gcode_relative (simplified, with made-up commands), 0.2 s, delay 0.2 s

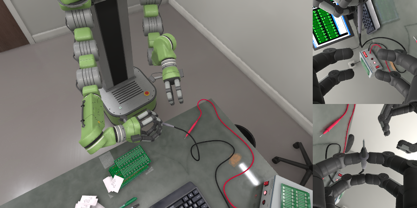R 715 -179 175, 21 95 -23, -32 29 90, 4, tips 18 -11 130, 18 9 130, -18 6 129, -18 -6 129. L 695 -87 205, 84 -36 -40, -25 41 -88, 32, tips 18 24 131, 18 -24 131, -18 -24 131, -18 24 131. Camera 991 -416 865, -44 33 -84, 58 82 3

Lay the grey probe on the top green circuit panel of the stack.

T1 G91 G1 X6.5 Y-23.8 Z-14.6 A-6.7 B-6.3 C0.0 S0.6
T2 G91 G1 X-23.6 Y39.1 Z7.4 A0.0 B0.0 C0.0 S32.4
